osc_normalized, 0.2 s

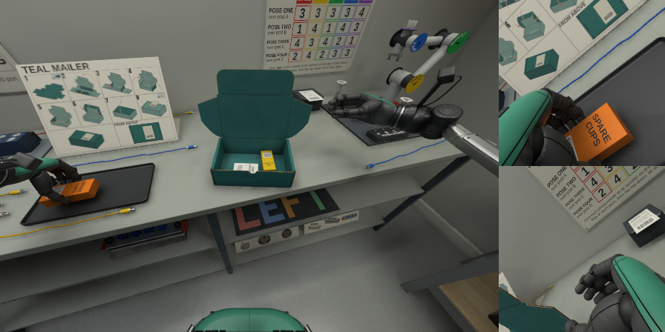R 619 -250 190, 5 98 -18, 100 -5 -1, 35, tips 14 22 124, 21 72 126, 4 71 125, -12 72 121, -28 74 109. L 433 488 47, 0 0 -100, -97 -24 0, 45, tips 16 -16 124, 21 -76 125, 4 -75 125, -13 -74 121, -28 -72 109. Base. Head 0 36. Camera 162 1 415, 70 0 -71, 0 -100 0

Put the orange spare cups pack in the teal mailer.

[0.000, 0.000, 0.000, 0.000, 0.000, 0.000, 0.29, 0.000, 0.000, 0.000, 0.000, 0.000, 0.000, 0.000, 0.000, 0.000, 0.000, 0.000, 0.000, 0.000, 0.000, 0.000, -0.012, -0.209, 0.123, -0.002, 0.000, -0.065, 0.38, 0.000, 0.000, 0.000, 0.000, 0.000, 0.000, 0.000, 0.000, 0.000, 0.000, 0.000, 0.000, 0.000, 0.000, 0.000, 0.000, 0.000, 0.000, 0.000, 0.000]
